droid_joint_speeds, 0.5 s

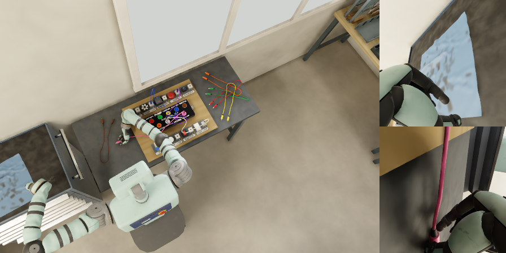R joints 59 14 -30 47 139 -131 -115, 487 -14 830, 2 72 -69, -100 2 0, 11, tips 12 23 105, 12 55 105, 6 37 62. L joints 62 122 -58 130 97 -90 98, 360 500 1062, -16 20 -97, -77 -64 0, 10, tips 13 -24 104, 13 -56 105, 5 -36 62. Torso joints 243. Base. Camera -149 -45 2694, 26 -22 -94, -48 -88 7

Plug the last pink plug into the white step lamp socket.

[0.01, 0.00, 0.00, -0.01, 0.00, 0.00, 0.00, 1.00, -0.001, 0.020, -0.001, 0.001, -0.021, 0.000, 0.000, 0.000, 0.000, 0.00, -0.01, 0.00, 0.00, 0.00, 0.00, 0.00, 0.88, 0.000, 0.000, 0.000, 0.000, 0.000, 0.000, 0.000, 0.000, 0.000, 0.000, 0.000, 0.000, 0.000]
